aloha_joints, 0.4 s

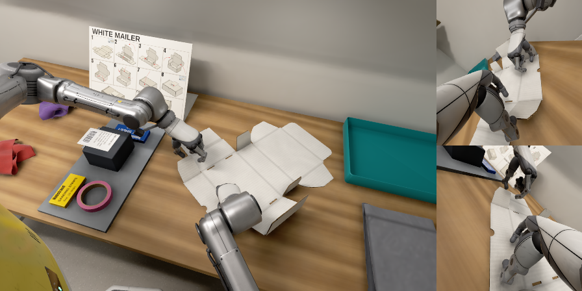R joints 33 30 -60 116 32 -65 21, 513 9 6, 1 0 -100, 55 84 1, 26, tips 15 21 122, 17 80 123, 7 47 80, -11 43 71. L joints 30 64 -51 121 69 -38 -9, 541 201 51, 8 -15 -99, -44 88 -16, 31, tips 14 -17 122, 16 -81 124, 7 -47 80, -11 -44 72. Torso joints 763. Base. Camera 233 -255 754, 45 48 -76, 75 -66 3
[0.528, 1.122, -0.896, 2.113, 1.196, -0.663, -0.161, 0.30, 0.014, -0.017, 0.122, 0.016, -0.081, 0.124, 0.007, -0.047, 0.080, -0.011, -0.044, 0.072, 0.580, 0.531, -1.045, 2.027, 0.553, -1.139, 0.361, 0.25, 0.015, 0.021, 0.122, 0.017, 0.080, 0.123, 0.007, 0.047, 0.080, -0.011, 0.043, 0.071, 0.763, 0.000, 0.000, 0.000]

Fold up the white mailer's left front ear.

[0.549, 1.084, -0.891, 2.143, 1.135, -0.706, -0.074, 0.14, 0.016, -0.029, 0.121, 0.016, -0.080, 0.123, 0.007, -0.047, 0.080, -0.011, -0.044, 0.072, 0.571, 0.526, -1.055, 2.000, 0.549, -1.121, 0.350, 0.29, 0.015, 0.021, 0.124, 0.016, 0.088, 0.126, 0.007, 0.048, 0.080, -0.011, 0.043, 0.071, 0.761, 0.000, 0.000, 0.000]
